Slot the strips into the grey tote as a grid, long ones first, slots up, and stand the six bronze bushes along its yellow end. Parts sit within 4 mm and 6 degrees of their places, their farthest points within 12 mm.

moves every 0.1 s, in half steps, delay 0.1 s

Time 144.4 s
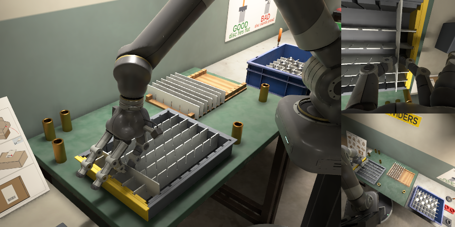C530 R470642423491599491433487427000t500487677i530624657m500509679r470625657e548507446

Rt500511494i500495504m500480489r500494505
Rt500519489i500493506m500468481r500493506
Rt500521488i500492506m500467479r500493506
Rt500521489i500492506m500467480r500492506
Ri500492506r500492506
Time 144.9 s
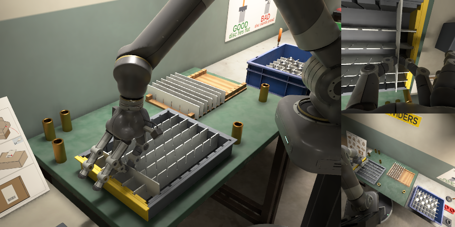C530 R470642423491599491433487427000t500488675i530617663m500507677r470618663e548507446

R503504499i500492505r500492506
R505512498i500492505r500492505
R505514498i500492505r500492505
R505518498i500492505
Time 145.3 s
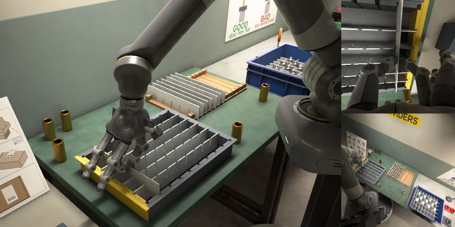C530 R470642423490599491433487427000t500489675i530607670m500508677r470608670e548507446

R505524498i500492505r500494503
R503518499i500493504
R502510501r500495502
R500510500i500498501r500495502
